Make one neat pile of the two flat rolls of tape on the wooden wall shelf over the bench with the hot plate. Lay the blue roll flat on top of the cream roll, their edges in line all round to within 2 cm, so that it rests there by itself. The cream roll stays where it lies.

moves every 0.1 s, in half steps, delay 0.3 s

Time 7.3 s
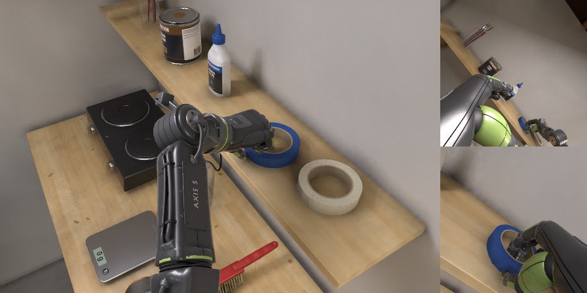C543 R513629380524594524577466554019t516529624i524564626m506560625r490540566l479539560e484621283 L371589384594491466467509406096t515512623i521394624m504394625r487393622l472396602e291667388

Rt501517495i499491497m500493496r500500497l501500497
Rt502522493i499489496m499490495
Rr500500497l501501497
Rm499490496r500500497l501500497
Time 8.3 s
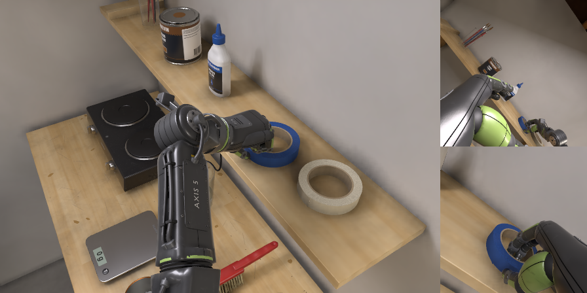C543 R513629380524594524577466554014t516531624i524562625m506559625r490540560l479540554e484621283 L371589384594491466467509406096t515512623i521394624m504394625r487393622l472396602e291667388

R503446490501508498500i498490497r500501498l500501498
R515436476501516498500
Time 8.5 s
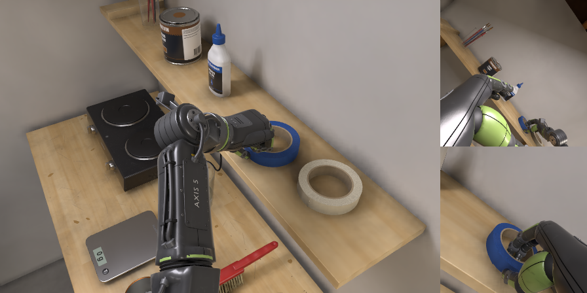C543 R514628380524594524577467554014t515531624i524562625m506559625r490540559l479540553e484621284 L371589384594491466467509406096t515512623i521394624m504394625r487393622l472396602e291667388

R527436462501522498500
R539448451500526500500r499501499
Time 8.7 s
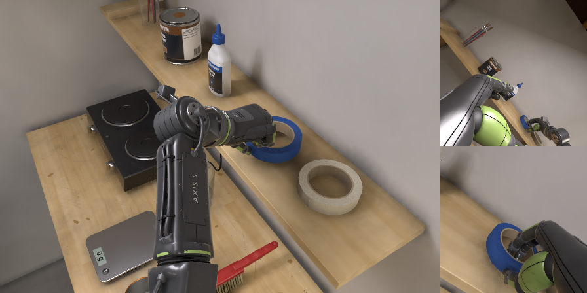C543 R514624379525594524578466552014t515531624i524562625m506559625r490541558l478540553e483619284 L371589384594491466467509406096t515512623i521394624m504394625r487393622l472396602e291667388

R549464442500528500500
R553480438501526498500
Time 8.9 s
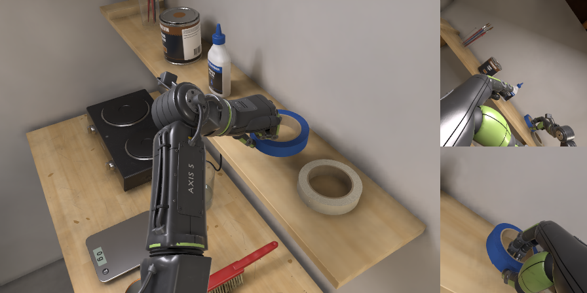C543 R517618377526594522582466547014t515531624i523561625m506559625r490541556l478541551e480617286 L371589384594491466467509406096t515512623i521394624m504394625r487393622l472396602e291667388

R552490439501526498500
R547500445501524498500
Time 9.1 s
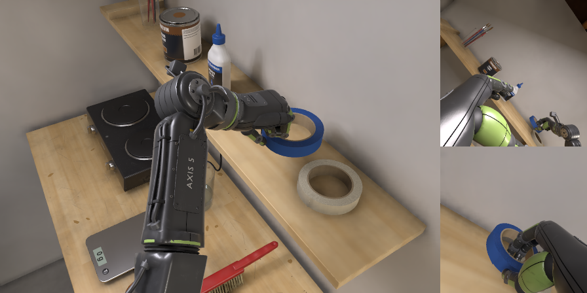C543 R520614373527594520585467541014t515531624i523561625m506559625r490542556l478541551e478615286 L371589384594491466467509406096t515512623i521394624m504394625r487393622l472396602e291667388

R537504456499518497500
R522508471498512499500
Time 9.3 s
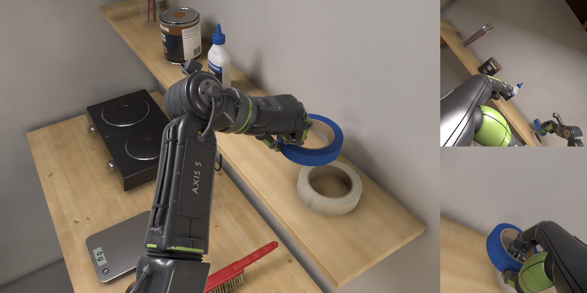C543 R528611364530594517589466530014t515531624i523561625m506559625r490542556l478541551e478614285 L371589384594491466467509406096t515512623i521394624m504394625r487393622l472396602e291667388

R508508484
R501502494
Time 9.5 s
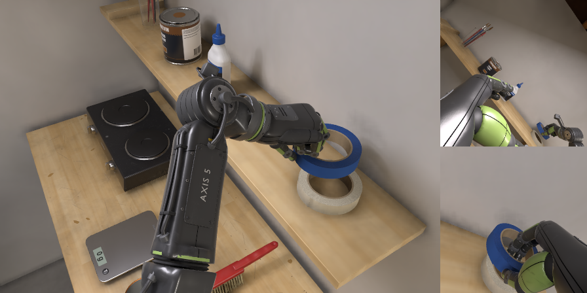C543 R533612359531594515591466522014t515531624i523561625m506559625r490542556l478541551e479615283 L371589384594491466467509406096t515512623i521394624m504394625r487393622l472396602e291667388

hold
hold
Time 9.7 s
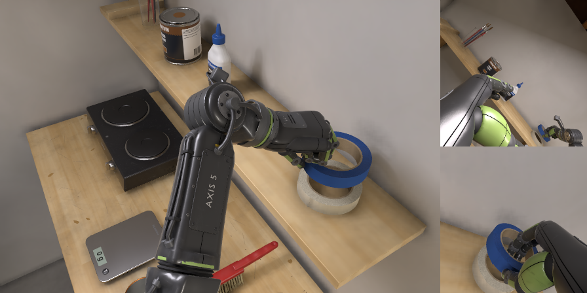C543 R535613356531594513592467519014t515531624i523561625m506559625r490542556l478541551e480616282 L371589384594491466467509406096t515512623i521394624m504394625r487393622l472396602e291667388

hold
hold
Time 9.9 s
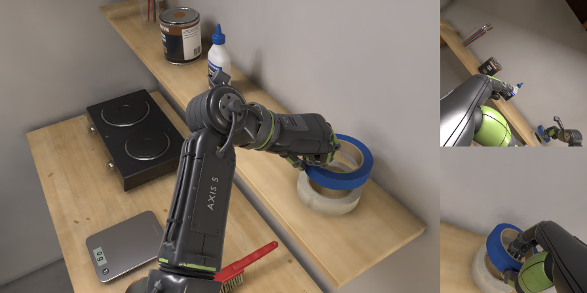C543 R536614356532594513592466519014t515531624i523561625m506559625r490542556l478541551e480616282 L371589384594491466467509406096t515512623i521394624m504394625r487393622l472396602e291667388

R495496497
R493494496
R494494495
hold
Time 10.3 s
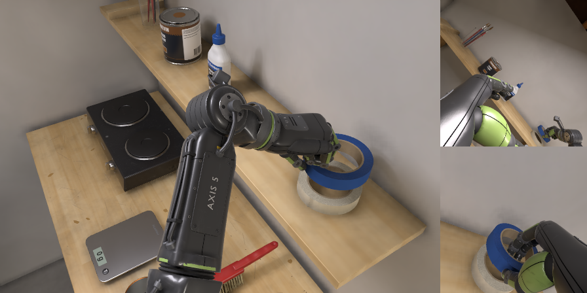C543 R536614356532594513592466519014t515531624i523561625m506559625r490542556l478541551e480616282 L371589384594491466467509406096t515512623i521394624m504394625r487393622l472396602e291667388

hold
R496496498
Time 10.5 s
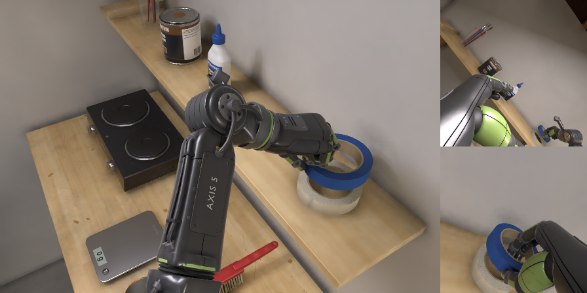C543 R535614356532594513592466519014t515531624i523561625m506559625r490542556l478541551e480616281 L371589384594491466467509406096t515512623i521394624m504394625r487393622l472396602e291667388

hold
R496502498
R495512497t503521493m499490495r500501500
R496522495
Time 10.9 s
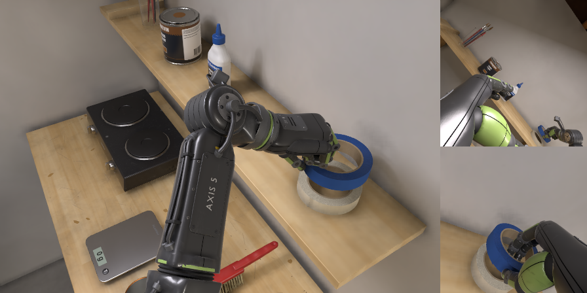C543 R535613356532594513592466519014t515531624i523561625m506559625r490542556l478541551e480616281 L371589384594491466467509406096t515512623i521394624m504394625r487393622l472396602e291667388

R496528495
R496528498
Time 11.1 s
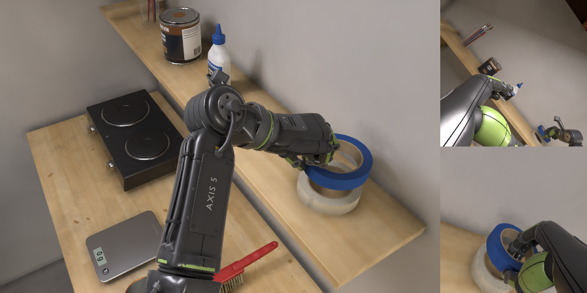C543 R535614356532594513592466519014t515531624i523561625m506559625r490542556l478541551e480616281 L371589384594491466467509406096t515512623i521394624m504394625r487393622l472396602e291667388

R496524498
R496516498
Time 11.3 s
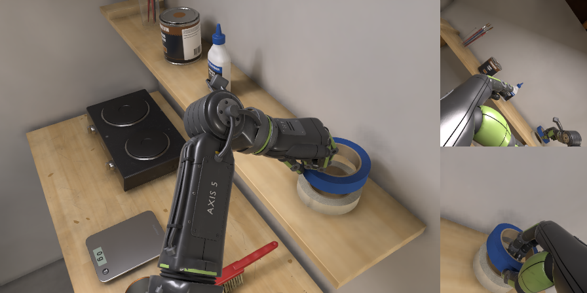C543 R535616356532594513592466519014t515531624i523561625m506559625r490543556l478541551e481618280 L371589384594491466467509406096t515512623i521394624m504394625r487393622l472396602e291667388

R496508498
R496502498
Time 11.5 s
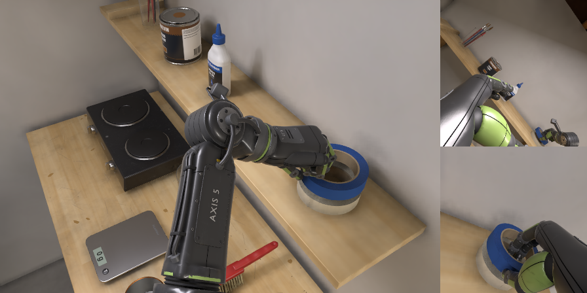C543 R535620355532594513592466519014t515531624i523561625m505559625r490543556l478541551e482619278 L371589384594491466467509406096t515512623i521394624m504394625r487393622l472396602e291667388

hold
hold
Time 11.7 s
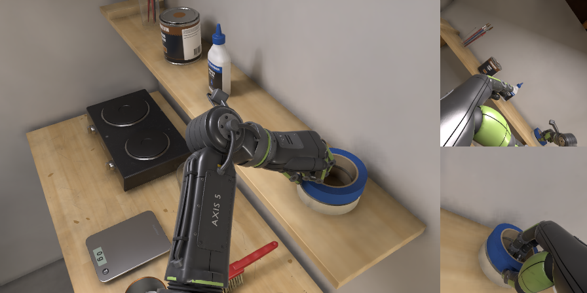C543 R535622355532594513592466519014t515531624i523561625m505559625r490543556l478541551e483620277 L371589384594491466467509406096t515512623i521394624m504394625r487393622l472396602e291667388

Rt502514496i499494498m500493497
R496496498t500503499i500498499m500498499
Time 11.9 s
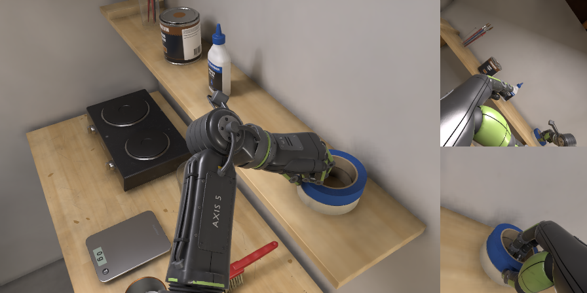C543 R535623355532594513592466519014t515531624i523562625m505559625r490543556l478541551e483621277 L371589384594491466467509406096t515512623i521394624m504394625r487393622l472396602e291667388

Rt500499500i500502500m500502500
Rt500497500i500503500m500503500
Rt500494500i500506500m500508500r500500501l500500501
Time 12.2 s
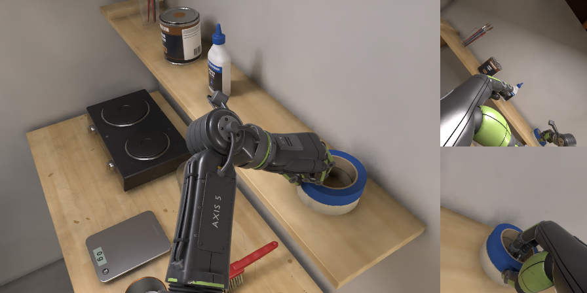C543 R535623355532594513592466519014t515531624i523562625m506559625r490543556l478541551e483621277 L371589384594491466467509406096t515512623i521394624m504394625r487393622l472396602e291667388

Rt500480500i500519500m500519500r500499502l500500503
Rt500479500i500520500m500523500r500498506l500499503
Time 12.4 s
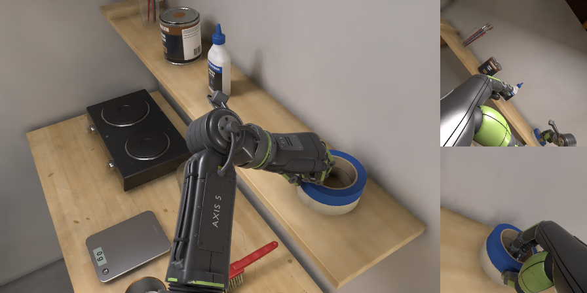C543 R535623355532594513592466519017t515530624i523563625m506560625r490543556l478541551e483620277 L371589384594491466467509406096t515512623i521394624m504394625r487393622l472396602e291667388

R496494498t500485500m500516500r500499504l501498505
R496486498t500495500l501499503
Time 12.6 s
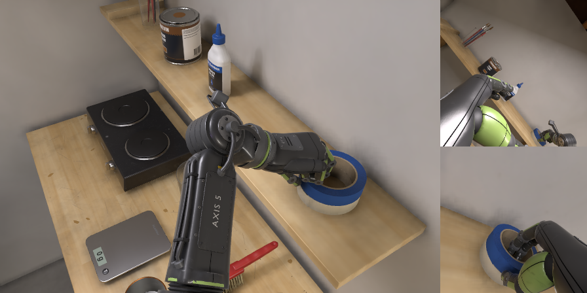C543 R535623356532594513592466519020t515529624i523565625m506562625r490543556l478541551e483620277 L371589384594491466467509406096t515512623i521394624m504394625r487393622l472396602e291667388

R493474496501500498500r500500502l500500503
R487452491502500496500r500500502l500500502
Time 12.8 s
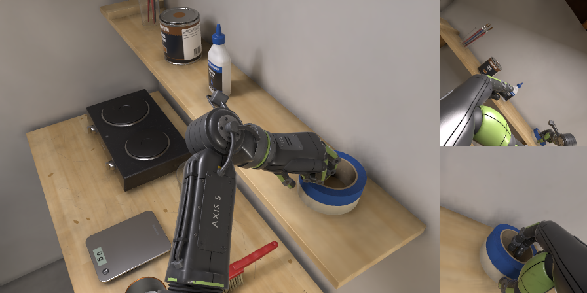C543 R535623355532594513592466519051t515513624i523580625m506578625r490542559l478541553e483620277 L371589384594491466467509406096t515512623i521394624m504394625r487393622l472396602e291667388

R476436485502500496500r500500502
R458432476503500495500r500500502l501500501
